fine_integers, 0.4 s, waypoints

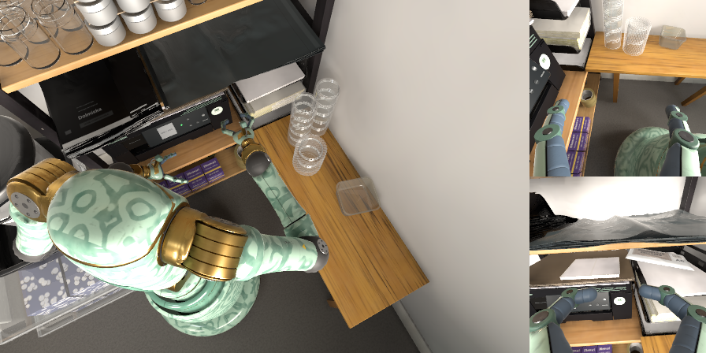R 426 -43 400, 72 68 -11, 69 -73 1, 33, tips 0 -22 84, 0 22 85. L 273 87 280, 58 -58 -58, -71 -71 0, 83, tips 0 50 96, 0 -49 97. Camera 16 -274 1131, 34 12 -93, 32 -95 0
42640,-4279,39973,-18887,-7604,-16932,3309,0,-2190,8434,0,2209,8510,27267,8680,28005,23235,-9664,12021,8320,0,4966,9636,0,-4935,9670

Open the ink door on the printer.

42586,-4230,29768,-18865,-7503,-16877,3307,0,-2170,8441,0,2187,8504,27192,8736,17830,23257,-9613,11901,8320,0,4966,9636,0,-4936,9669
